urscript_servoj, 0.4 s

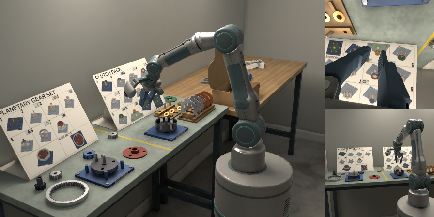R joints -2 10 109 -18 35 36, 599 -26 118, 45 -17 -88, 36 93 1, 25. Torso joints 19. Base. Camera -450 1593 838, 46 -81 -36, -87 -49 -2
servoj([-0.0335, 0.1766, 1.9086, -0.3198, 0.6148, 0.6263])
rq_move(183)
set_torso([0.019])
set_base([0.000, 0.000, 0.0000])

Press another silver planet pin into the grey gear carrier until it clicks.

servoj([0.1419, 0.2066, 1.9055, -0.3550, 0.5932, 0.6612])
set_base([0.000, 0.000, -0.0001])
